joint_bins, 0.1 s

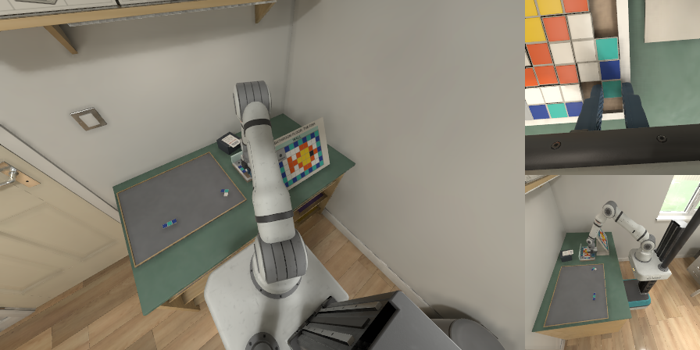R joints 24 53 101 0 26 66, 552 -216 39, -1 0 -100, -100 -1 1, 21. Torso joints 561. Base. Head -36 51. Camera -14 106 827, 51 -37 -78, -58 -81 0

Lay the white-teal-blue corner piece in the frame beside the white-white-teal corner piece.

128 128 128 128 128 128 83 128 128 128 128 128 128
